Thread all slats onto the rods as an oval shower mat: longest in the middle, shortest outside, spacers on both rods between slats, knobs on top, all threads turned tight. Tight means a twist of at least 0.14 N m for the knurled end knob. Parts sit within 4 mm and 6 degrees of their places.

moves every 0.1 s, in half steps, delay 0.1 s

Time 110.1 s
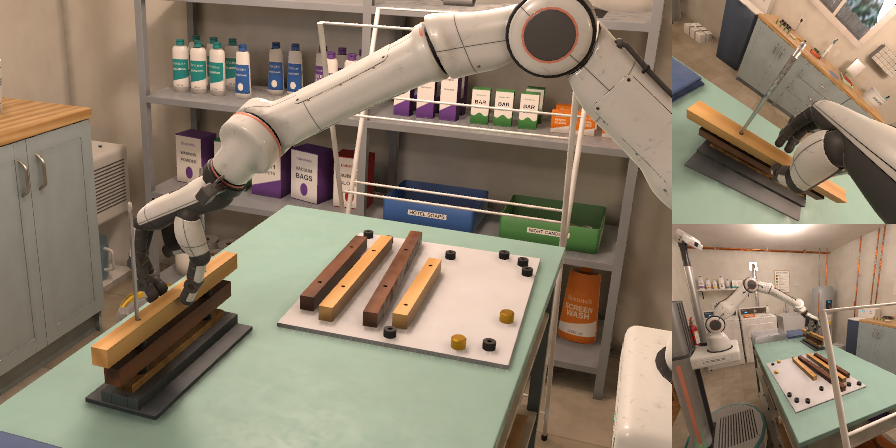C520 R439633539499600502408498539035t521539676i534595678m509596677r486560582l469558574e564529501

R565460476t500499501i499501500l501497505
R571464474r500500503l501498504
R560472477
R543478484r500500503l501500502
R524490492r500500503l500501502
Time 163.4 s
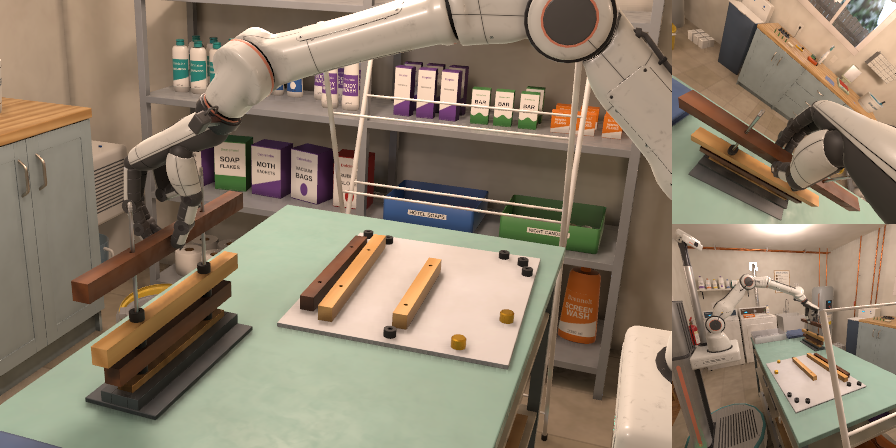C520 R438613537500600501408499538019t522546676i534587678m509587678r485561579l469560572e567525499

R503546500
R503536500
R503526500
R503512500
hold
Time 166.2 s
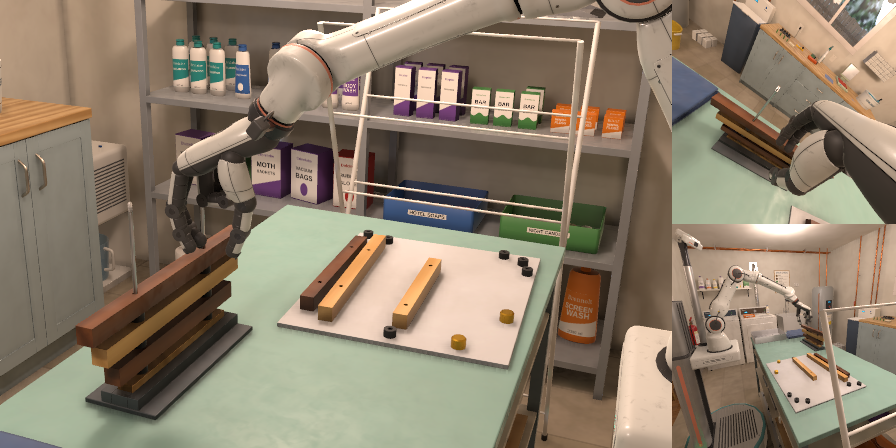C520 R457611530500600502408499538044t521532677i533603679m509593675r486557594l470555585e583512494

Rt500459498i493538497m500475442
Rt501471496i492524496m501491454
Rt500486497i494513496m501498479
Rm501499492
Rm501500496
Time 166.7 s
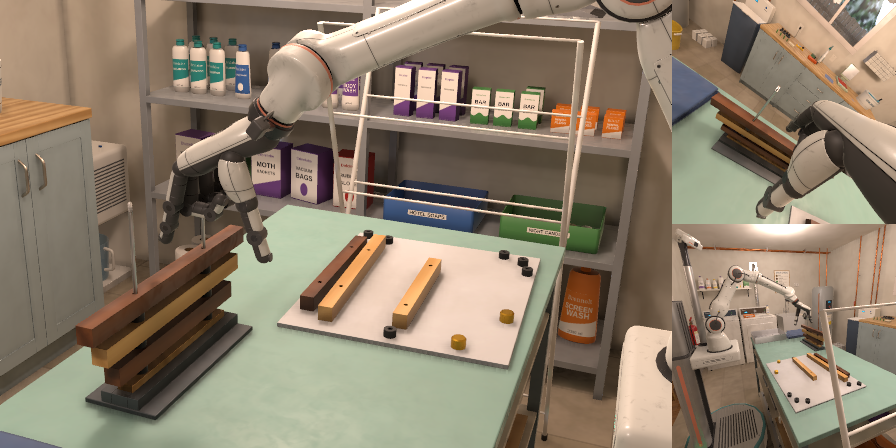C520 R457611530500600502408499538096t521485675i522645677m508561609r486557594l470555585e583512494

R506500501t500503501i499499500
R523510510497496500500t500509501i499494500m500501499
R541522521496492501500t500514501i500492500
R556530530493488500500t500512500i500494498
R563534533490486500500t500511500i500497498
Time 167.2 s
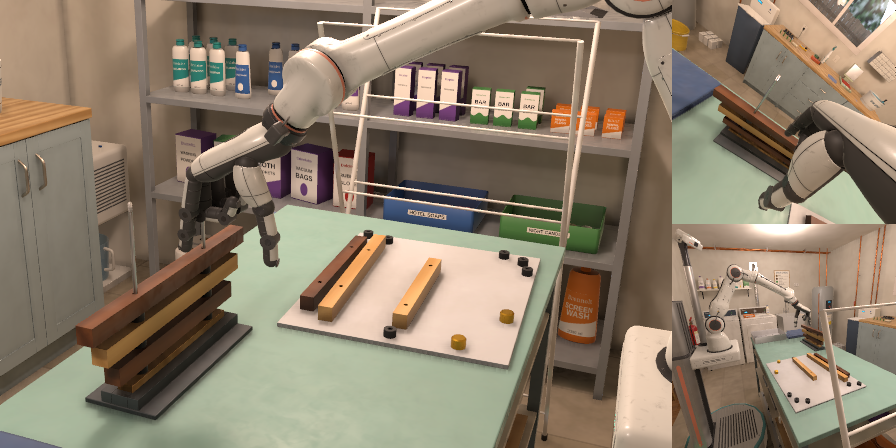C520 R462614532500600499406500534078t522497677i521633680m509562606r486557594l470555585e586511495

R563536533490486500500t500512500i500494499
R566538533491486502500t500512500i500489500
R566538533490486500500t500511500i500488500
R570538535490486500500t500510500i500488500
R572542538488484501500t500509496i500488492
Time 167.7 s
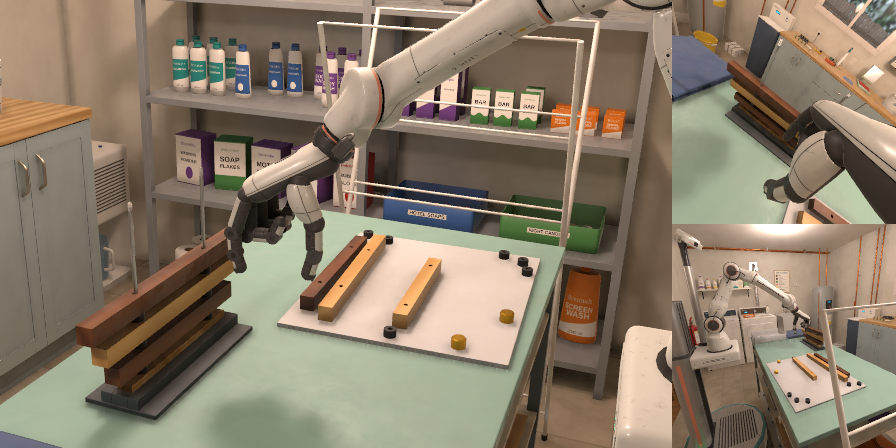C520 R480625541499600491402501521054t521515677i521619678m509562606r486557594l470555585e591509500

R578546539487482500500t500509491i500488486
R582550541487482500500t501510482i502489480
R584550541487482500500t500506487i502490487
R583548542487482500500t500503491i502490494
R583550542489482499500t501507494i500498499
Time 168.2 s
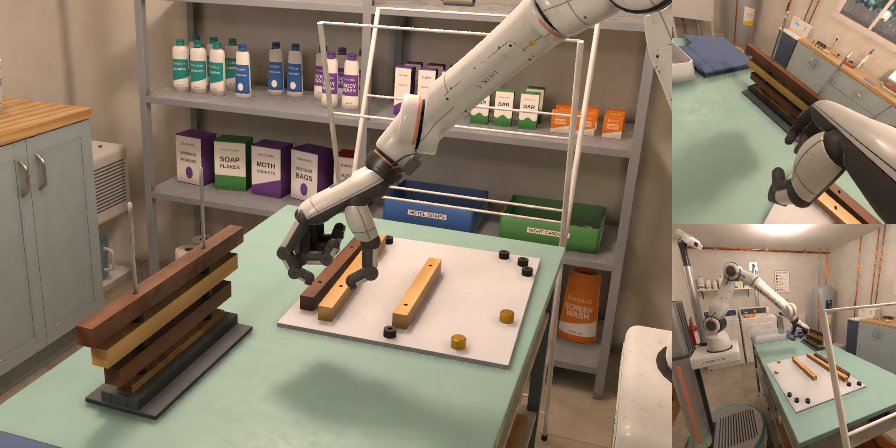C520 R501638551500598480400501504029t522530660i523598657m509562606r486557594l470555585e594512510

R584552541489482499500t501507497i500499500
R584552541488480497500t500502500i500498499m500500499r500500499l500500499
R582550541488480497500t500497499i500497500m499500500l500501500
R575546536489482499500t501500498m500500501
R559536528492486499500m500500501l501500500
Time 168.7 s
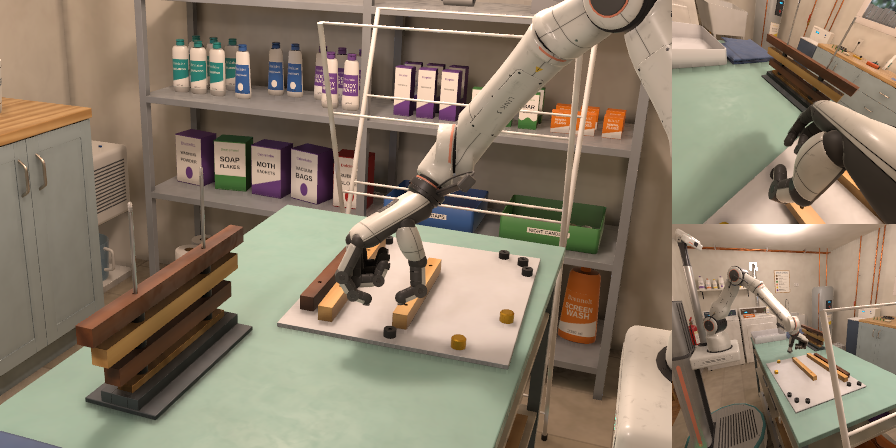C520 R523651561504595470401500487023t523533656i524594657m508562605r486557593l469556584e594519526

R543526520493490498500t501504500
R523512507t501504499i501496498m500500499
R508502501t500503500i500499500m500501500r500500501
Ri500498500m500500499r500501500
Rt500503499i500496499m500500497r500501498l500500498
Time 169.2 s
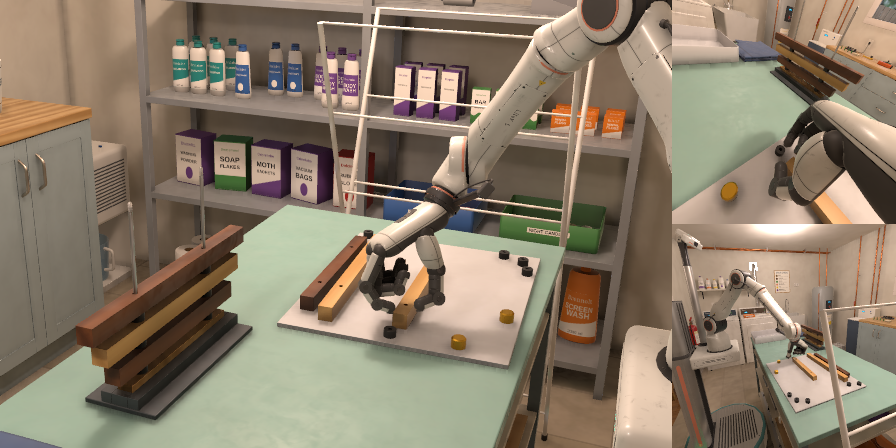C520 R531656565506594466402499481017t524538654i524592656m509562605r486557594l470555584e595525534

Rt500499500i500500499m500500501r500501500l500500501
Rt500501500i500502500m500500502r500500501l500500501
R500500497
hold
hold
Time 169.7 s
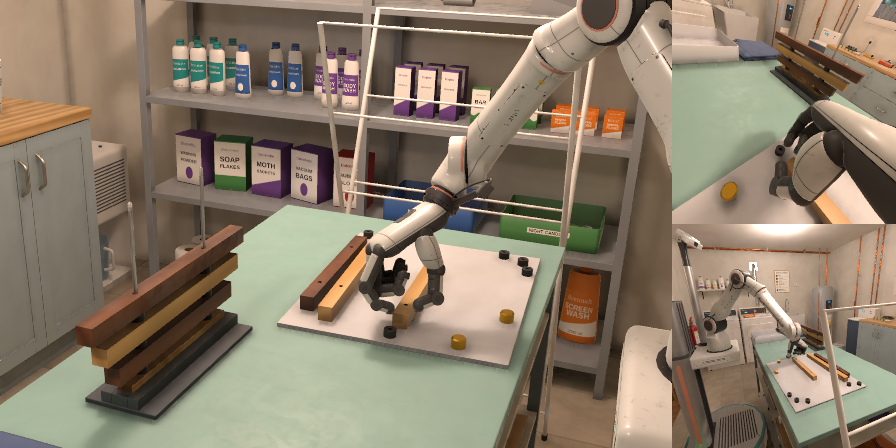C520 R531656565507594466402500481016t524540654i525593656m509562606r486557594l470555585e595525534

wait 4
R484504489
R470512480
R471524479
R483530488
R494534495
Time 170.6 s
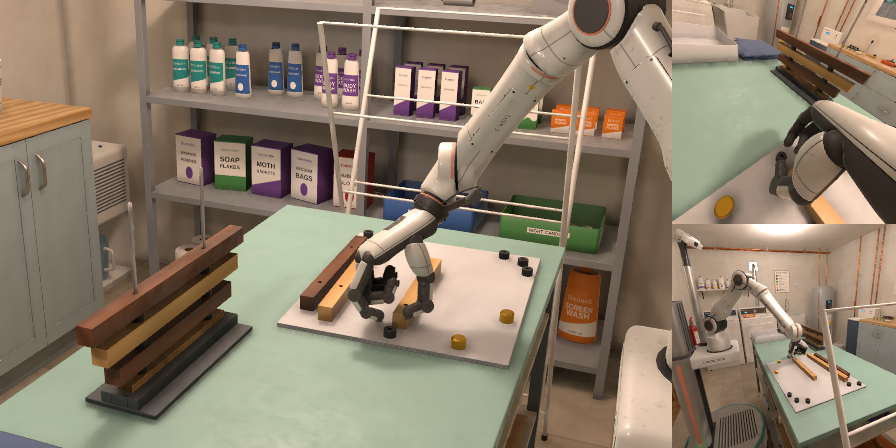C520 R526659562507594466402500480016t524540654i525593656m509562606r486557594l470555585e592526534

R500528497501500502500
R503516498
hold
Rt500500501
hold
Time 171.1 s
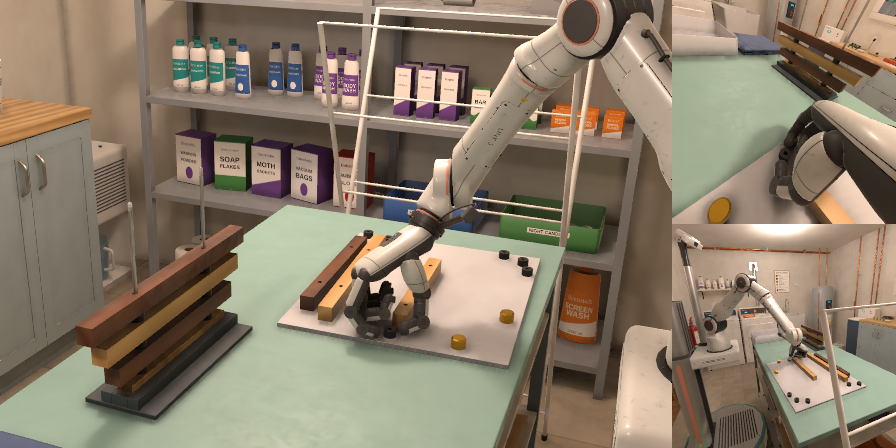C520 R525665561507594466402500480015t524540654i525593656m509562606r486557594l470555585e590530537

Rt500503501i500498501
Rt500505500i500496500
Ri500495500
Ri500495500
Ri501495500
Rt500502500i501495500
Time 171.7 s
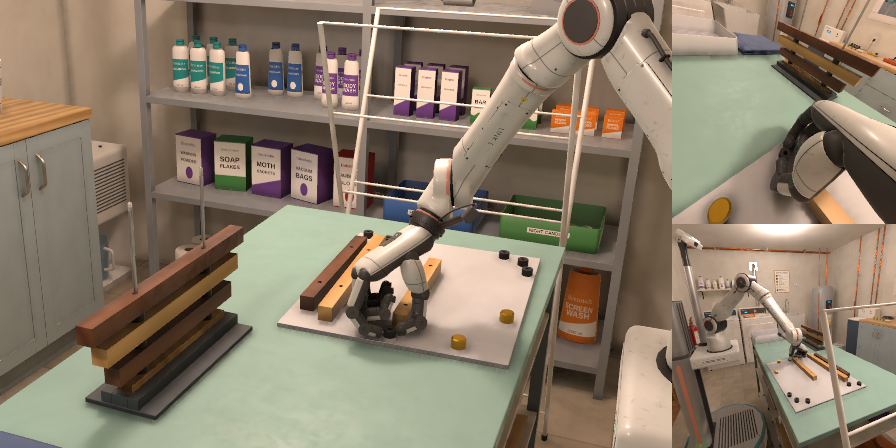C520 R525665561507594467402500480008t524545654i525588657m509562606r486557594l470555585e590530537

Rt500503500i501495500
Rt500499500i500499500
Rt500502499i500498498m500500498r500500498l500500499
Rt501505498i501495497m500499495r500500496l501500496
Rt501507498i501494497r500500496l501501496
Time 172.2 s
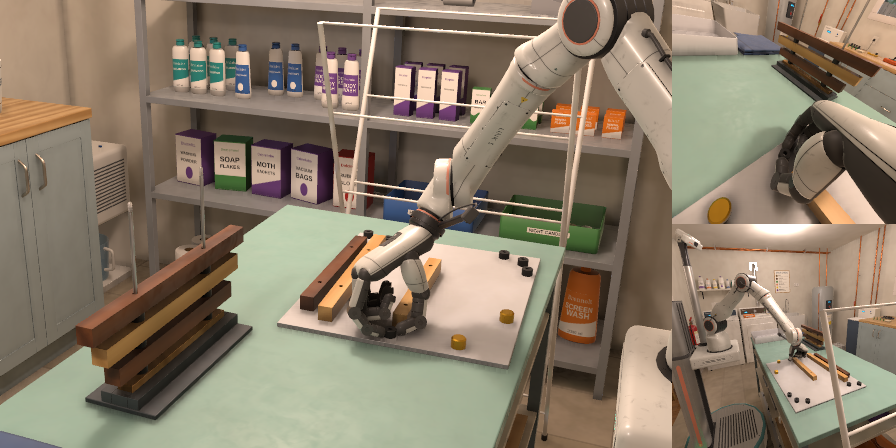C520 R525665561507594467402500480006t524546654i526585657m509562605r486557593l470555585e590530537

Rt500505498i500495498m500500495r500500496l501501496
Rt500503499i500496499m500500495r500500496l501501496
Rt500502499i500497499m500500496r500500496
Rm500500496r500501496l500501497
R502494499m500501497r500501497l500501497
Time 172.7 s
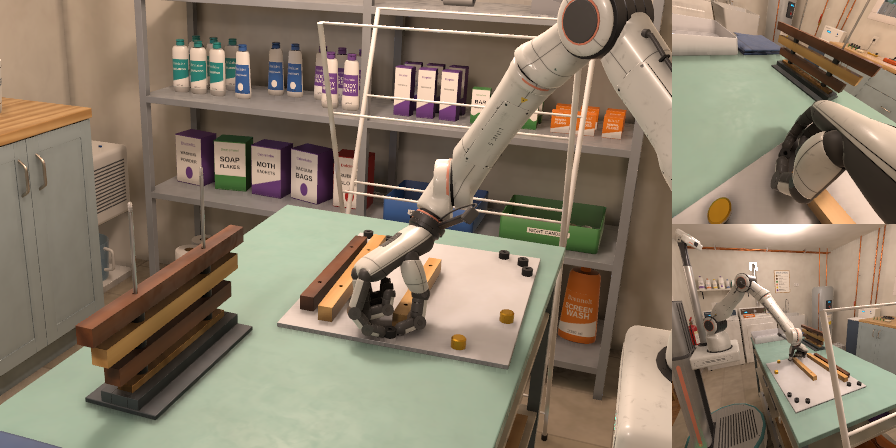C520 R525666561507594467402500480004t524547654i525584656m509561597r486557586l470557578e590530537

R502474499m500501497r499501497
R500450500
R492432499500502500500t500503499m500501499r499502499
R480424500500504500500
R457424503500510500500t501504499i501496499m500501499r500502498l500501499
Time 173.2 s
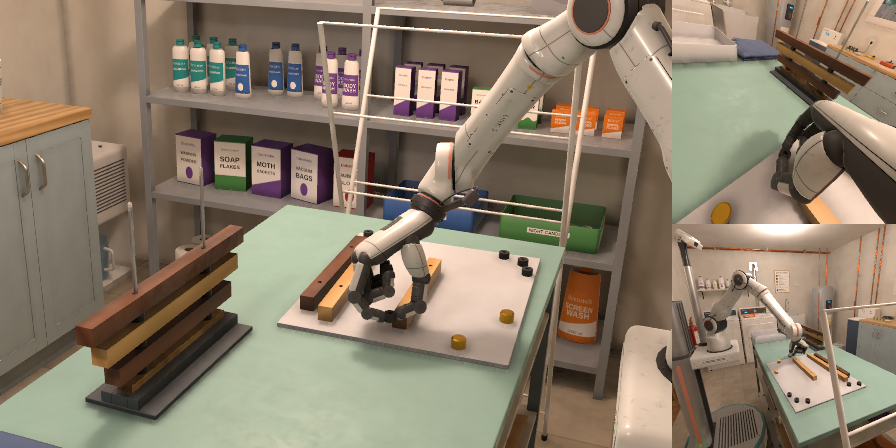C520 R524656561506594467402500481005t524546654i525584656m509562593r486558583l469558575e592525533

R438428505499514498500t501505499i501495498m500501498l500501498
R427430503499516498500t501506498m500501497r500501498
R424430505500518500500i501494497r500501498
R424432505500518503500t500507498i501493497
R424430505500518503500l500501499
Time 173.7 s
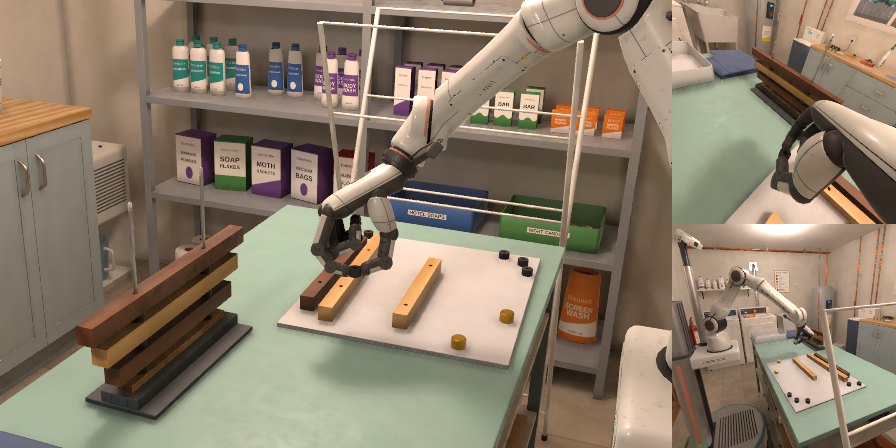C520 R507637563503594466400501494005t525547654i526584657m509564590r486560580l469559573e591520525

R425432504501518502500i501492497
R425432504501518502500t501507497
R424430505501518502500
R426434506501518502500
R424432505501518504500
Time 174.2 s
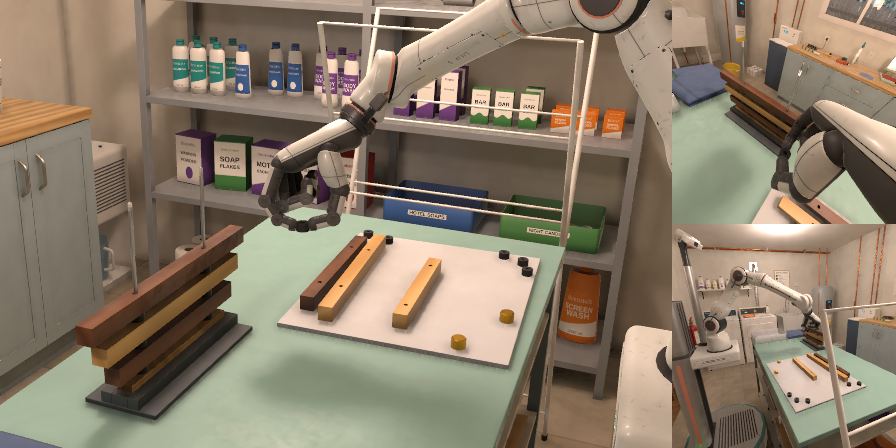C520 R486618565497594466401501511005t524547654i525583657m509564589r486561580l468560572e587519520

R424430505501518504500
R426432506501518502500
R424432505501518502500
R425436504501516502500
R431436505502516503500
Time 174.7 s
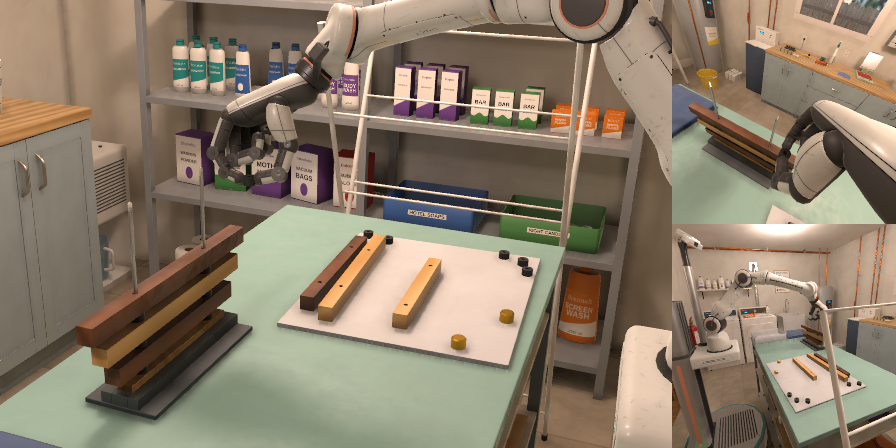C520 R464600567492594466404501528005t524547654i525583657m509564589r486561579l468560572e581522519

R447450503502514503500
R464466502501510502500
R483484501
hold
R503498500t500505498i501495497m500500499
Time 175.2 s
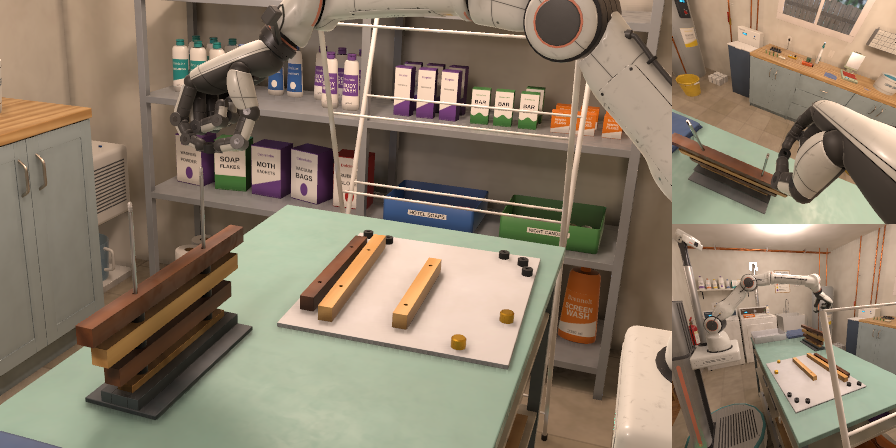C520 R450589568488594468407501537005t524547654i525583657m509564589r486561579l468560572e574528519

Rt500503499i501496498m500499500
Rm500500502r500500501l501499501
Rm500500503r500500502l501499502
Rm500500502r500499502l501499502
hold
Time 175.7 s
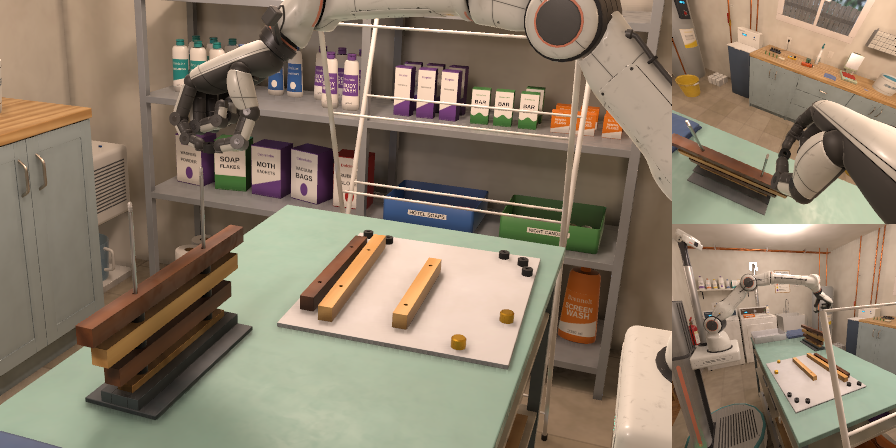C520 R450589568488594468407500537006t524546654i526584657m509564591r486561581l469559573e574528519

hold
R494502482
R488510464
R486516463m500500501
R492518473
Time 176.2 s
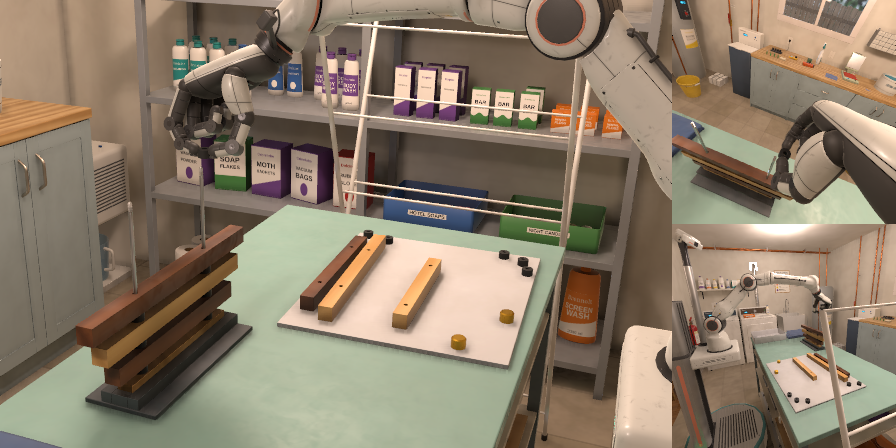C520 R448591564488594468407501537005t524546655i526583657m509563592r486560582l469559574e574527518

R497518487
R501518494
hold
R502502499
hold
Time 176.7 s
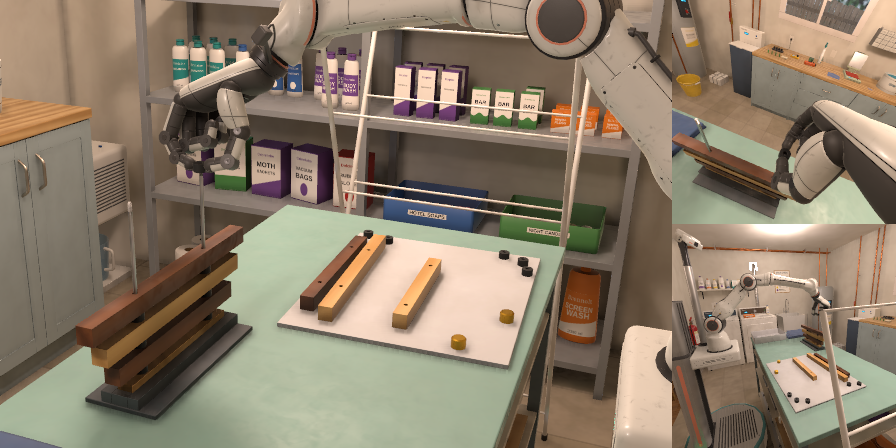C520 R447595561488594468407500537005t524546655i526583657m509563593r486560582l469559574e573527516

hold
R502514499
R502532499
R503554500
R503568500t501504499i500497499
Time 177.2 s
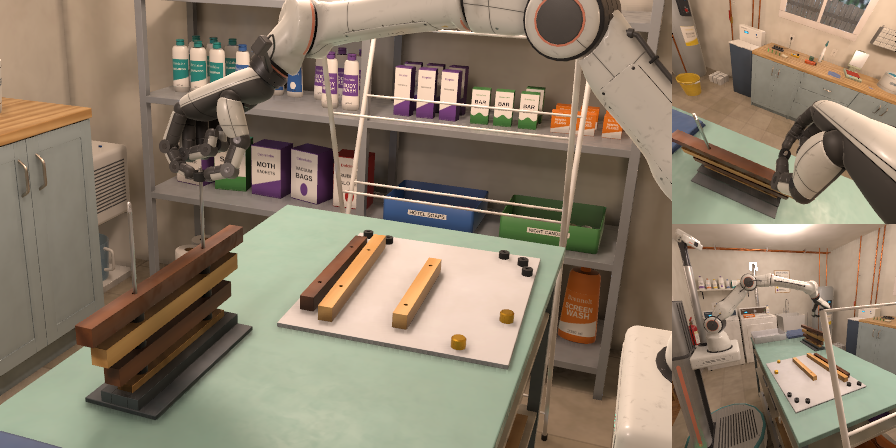C520 R447600561488594468407500537005t524546655i526583657m509563593r486560582l469559574e573527516

R502578499i500496499
R502582499501502502500t501505498i501495498m500500499r499501499
R502578499t501506498m500500498l500500499
R503566500i501494497m500500497r500501498
R503548500t501507497i501493496r500501498l500501498
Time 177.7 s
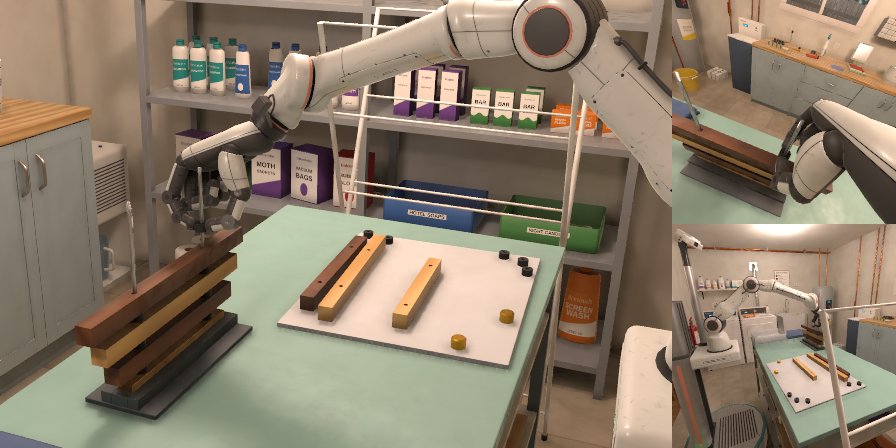C520 R447621561487594468407500538005t525547655i526583657m509563591r485560581l469559574e570531518

R502532499t501508497
R502514499t501507497i501494497
Rt500504499i500496499
Rt500504499i501495498
Rt500505499
hold
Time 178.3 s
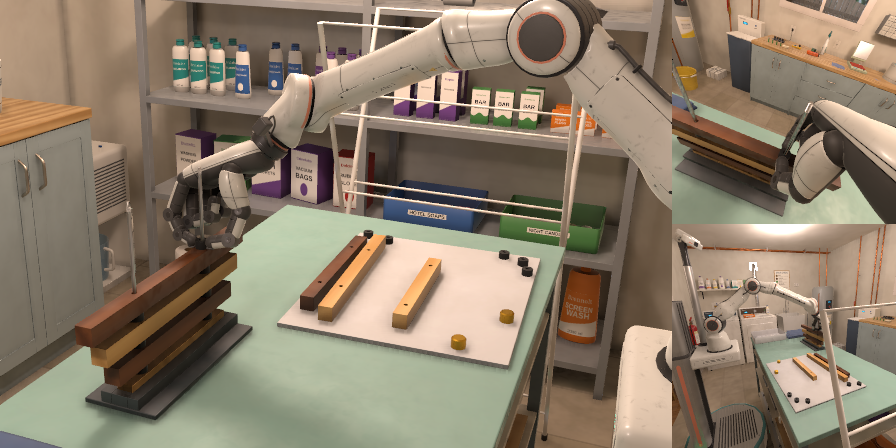C520 R447627561487594469407500538005t525547654i525583657m509563589r486561580l468560572e569533519

Rt500502500i500498500
Rt500499500i500501500
Rt500498500
Rt500498500i500502500
Rt500498500i500503500
R504498502t500494501i499508500m500499502r500499502l500499502
R509482516t499490503i499509500m500499508r500500505l500500504
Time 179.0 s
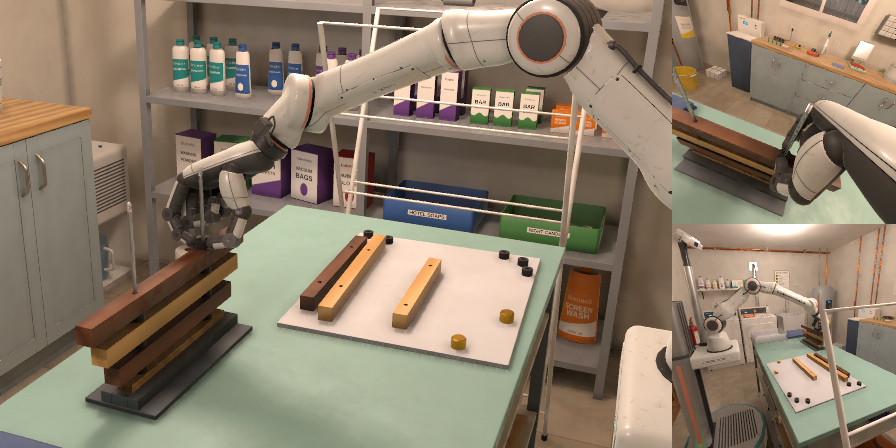C520 R447627561487594469407500538009t525544654i525586657m509563589r486561580l468560572e569533519

R518466534t498490503m500499508r500499506l501498505
R533462556500502500500t499497500m500500509r500495506l502497508
R547470572500506500500t500503498m500500508r500496506
R561484579498512501500r500499507l500500504
R573496583500516500500m500500503l500500503
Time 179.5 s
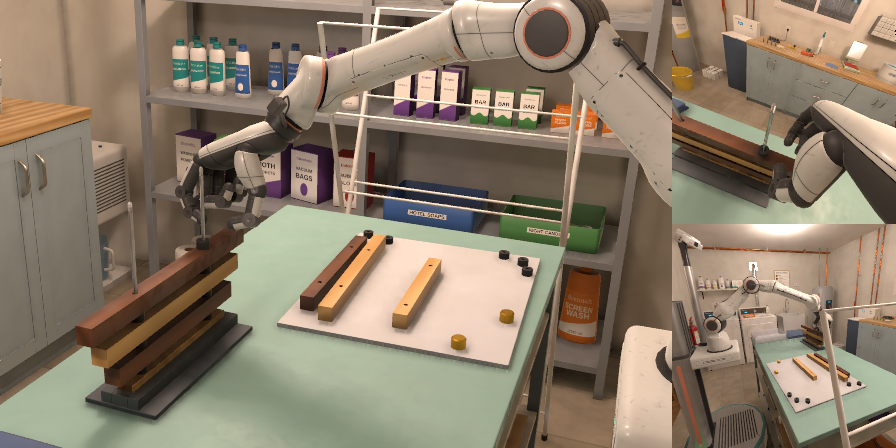C520 R453621573486594469408500540021t524536655i524595657m509562602r486556588l470556581e573531523

R576512580500516500500r500500503
R575522579500518500500m500500501r500500501
R571528577499518498500l501499501
R573532575500516497500
R574536577502516499500
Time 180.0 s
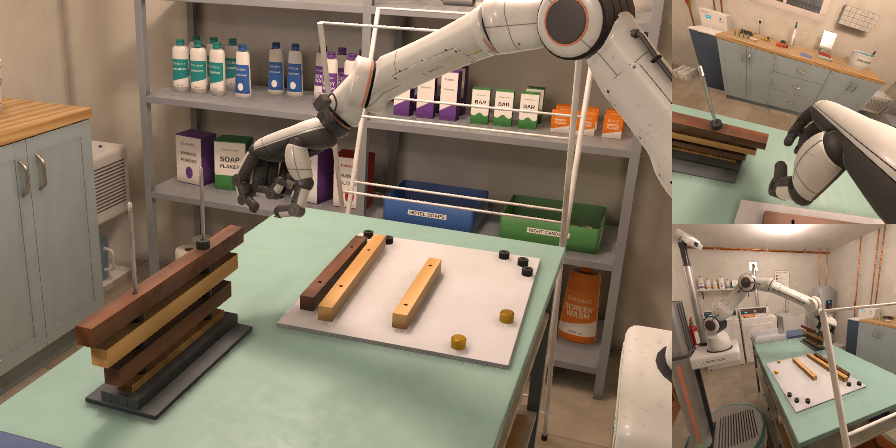C520 R473624595481594471416500554018t524539654i524595657m509562605r486557594l469556584e581529529

R574534577502518499500
R573532575502518499500
R571534574502518499500
R573536575502518499500
R570532575500516500500
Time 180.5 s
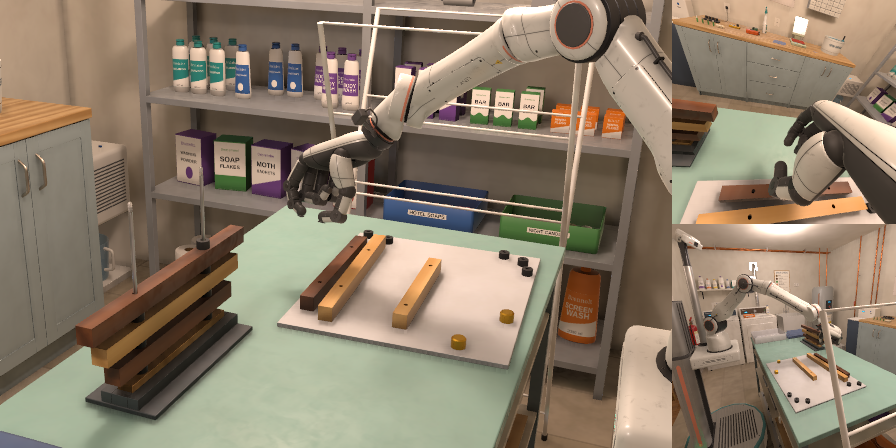C520 R493635617477594475426500567018t524539654i524595657m509562605r486557594l470555585e588531537

R574532577502518499500
R571532574502518499500
R573532575503518500500
R571534574503518500500
R569532573502518499500
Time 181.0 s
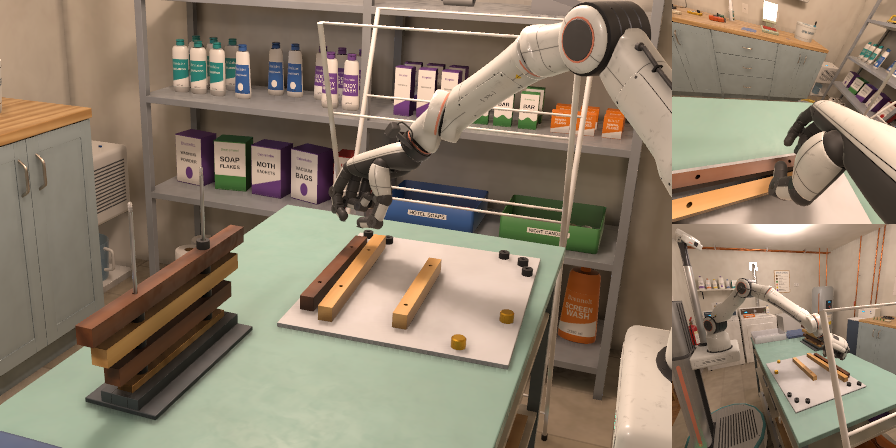C520 R513644639473594478438500579018t524539654i524595657m509562605r486557594l470555585e594538547

R570532575502518499500
R570530572502516499500
R567528567503516500500
R551522554503514500500
R535516536502510499500
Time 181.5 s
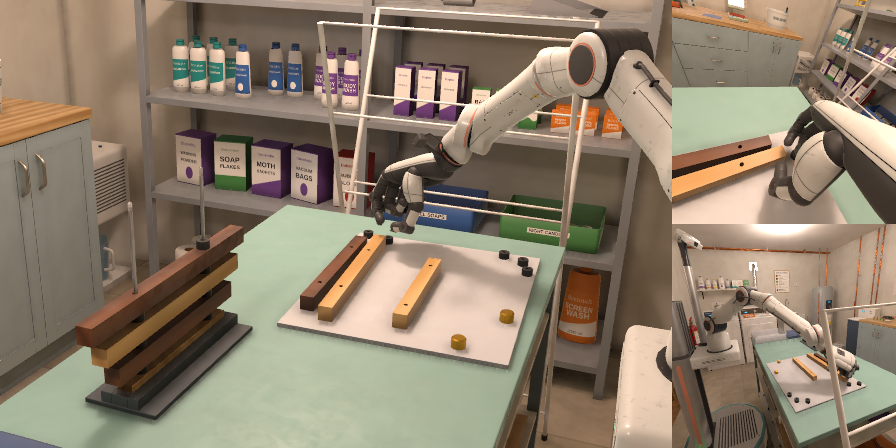C520 R532654659470594483451501587018t524539654i524595657m509562605r486557594l470555585e600548556

R518506517502506499500
hold
hold
hold
hold
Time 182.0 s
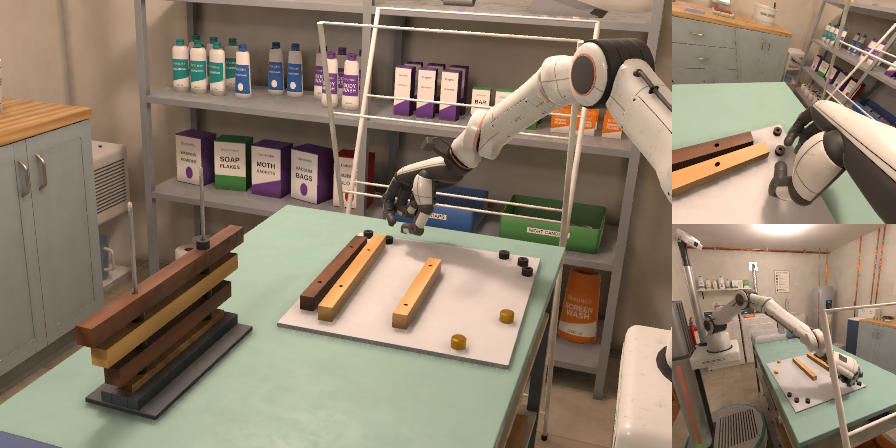C520 R536656665469594484456500590018t524539654i524595657m509562605r486557594l470555585e602551558

hold
hold
R500496497
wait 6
R487504513t500501500i500498499
R475512524t500503499i500496498m500500498r500500498l500501498
R477524520t500501500i500499500m499500500r500500501l500500499
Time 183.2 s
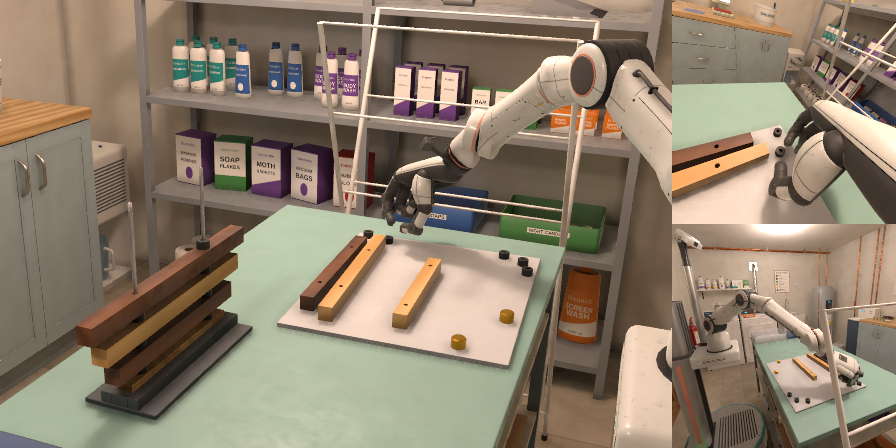C520 R535656666470594485456500590018t524539654i524594657m509562605r486557594l470555585e601553559

R487530513t500503499i500497499m500500499r500500499l500500499
R494532505t500500501i500501501m500500502r500500501l500500501
R497530500m500500501
R502516499i500501501
hold
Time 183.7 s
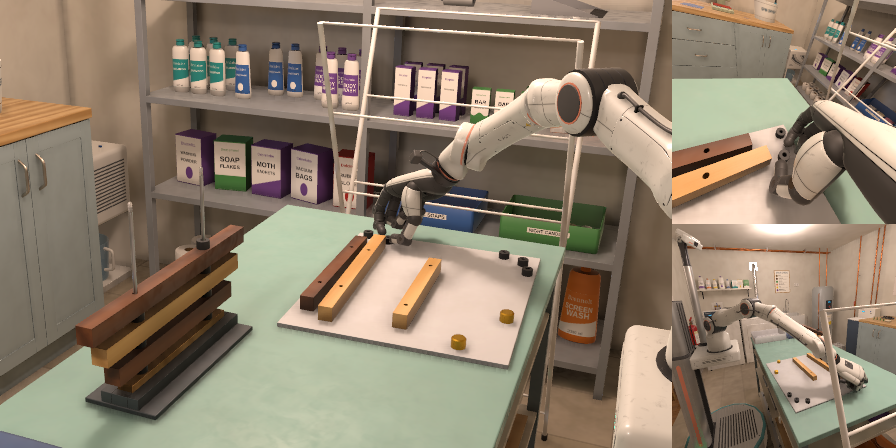C520 R531665669470594484455501589015t524541655i524593656m509562605r486557594l469556584e599563562

hold
hold
Rt500505500i500495500
hold
Ri501495500
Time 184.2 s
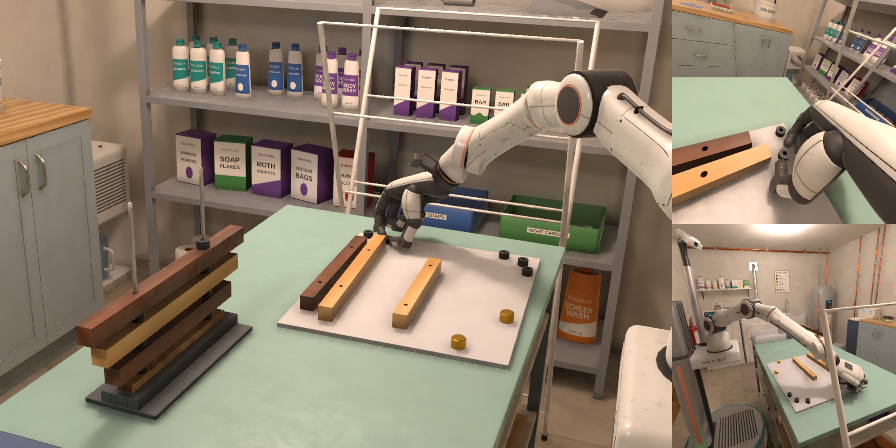C520 R532666670470594485456500590011t525543655i525591657m509562605r486557594l469556585e599564562

Rt500502500i501495500
Ri501495500
Rt500497500i500499500
Rt500500498i500498498m500500499r500500499l501500499
Rt500504497i500496497m500500496r500500496l501501496
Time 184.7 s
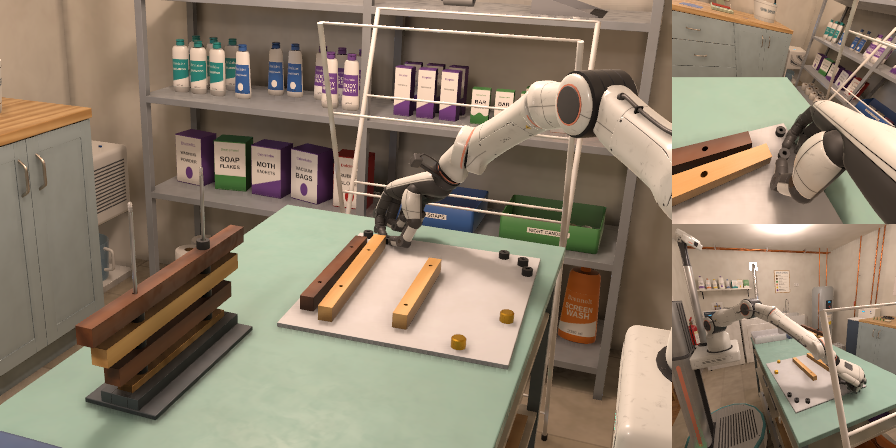C520 R532666670470594485456500590008t525544655i526586657m509562605r486557594l469556584e599564562

Rt501507498i501494497m500500495
Rt500503500i500497499m500500495r500500496l501501496
R500496497m500500495r500500496l501501497
Rm500500496r500500496l500501497
Rm500500496r500501496l500500497
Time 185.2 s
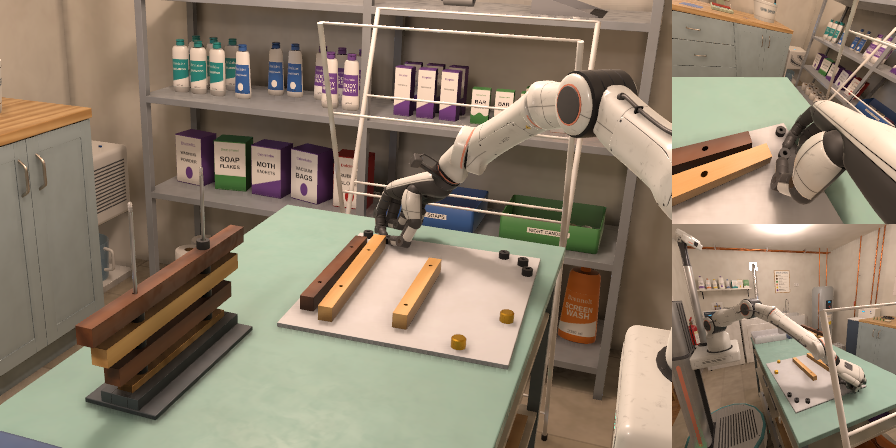C520 R532666669470594485456500590006t524546654i525585656m509562597r486557587l470557579e599564562

Rm500501496r500501497l500501497
hold
R500484497r499502498
R500460497
R497436492
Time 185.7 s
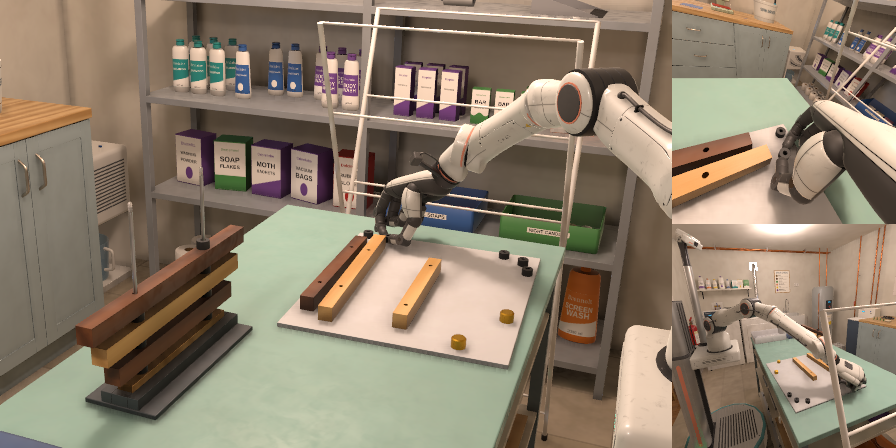C520 R531664669469594485456500590007t524546654i525585656m509563593r486559583l470559575e599563562

R492422483500496500500r500501499
R482420466500494500500
R466422446500492500500t501503499i501496499m500501498r500501498l500500499
R456428433500488500500t501504498l500500498
R454430430499488498500t501505498i501495498m500501498r500501498
